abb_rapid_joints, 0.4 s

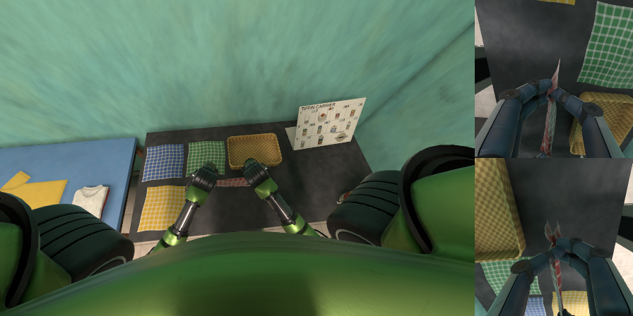R joints -32 -22 127 -22 -71 -147, 349 -97 187, 0 0 -100, -100 1 0, 0, tips 0 8 140, 12 12 144, -12 10 145. L joints -33 -22 127 -21 -71 -147, 350 92 188, 0 0 -100, 100 -1 0, 0, tips 0 2 143, 12 -11 145, -12 -10 145. Torso joints 778. Base. Camera 93 -6 962, 43 -5 -90, -11 -99 0
T_ROB_R: MoveAbsJ [-32.2,-22.2,127.3,-21.5,-71.0,-146.7], vmax, fine, tool0;
T_ROB_R: g_MoveTo 0.0;
T_ROB_R: Set_thumb [0.0,7.8,139.7];
T_ROB_R: Set_index [11.5,12.1,144.3];
T_ROB_R: Set_middle [-11.5,10.1,144.5];
T_ROB_L: MoveAbsJ [-32.8,-21.7,127.0,-21.4,-71.3,-146.8], vmax, fine, tool0;
T_ROB_L: g_MoveTo 0.0;
T_ROB_L: Set_thumb [0.0,2.2,143.0];
T_ROB_L: Set_index [11.5,-10.6,145.4];
T_ROB_L: Set_middle [-11.5,-9.7,145.1];
Set_torso [777.9];
Set_base [0.0,0.0,0.0];

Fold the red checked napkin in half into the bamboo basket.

T_ROB_R: MoveAbsJ [-32.6,-22.0,127.2,-21.8,-71.3,-146.4], vmax, fine, tool0;
T_ROB_R: Set_thumb [0.0,19.2,132.3];
T_ROB_R: Set_index [11.5,0.1,139.2];
T_ROB_R: Set_middle [-11.5,-3.0,138.4];
T_ROB_L: MoveAbsJ [-32.4,-21.9,127.1,-21.1,-71.1,-147.1], vmax, fine, tool0;
T_ROB_L: Set_thumb [0.0,-5.7,139.0];
T_ROB_L: Set_index [11.5,-3.9,143.0];
T_ROB_L: Set_middle [-11.5,-2.8,142.2];
Set_base [7.3,-104.1,-0.1];
